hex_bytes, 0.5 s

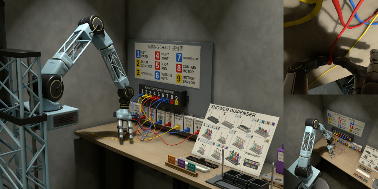R -127 688 2232, -10 98 -17, 28 -13 -95, 11, tips 0 -19 157, 30 119 161, 0 14 159, -30 120 161. Base. Camera 700, 0 18 98, 100 0 0

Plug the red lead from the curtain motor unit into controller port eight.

7C681A79F800800800FFF8008737CC80077485B8007767B180078F851800800800
